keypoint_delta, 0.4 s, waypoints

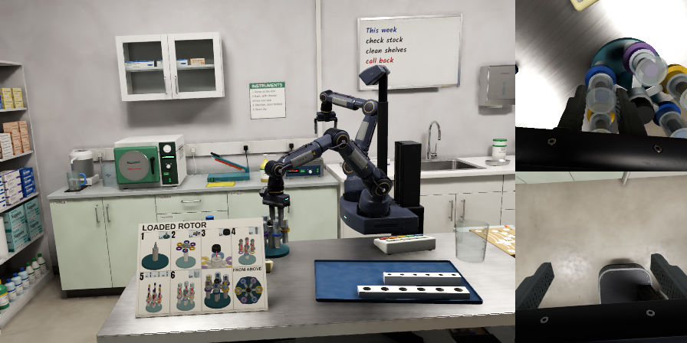R 410 267 2613, -1 96 28, 100 0 7, 110. L 56 540 1666, 0 100 0, -74 0 67, 31. Base. Camera 690, -1 19 98, 100 4 0

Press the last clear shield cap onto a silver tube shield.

R500500500500500499500500501 L500504500524501479478501521 B500500500
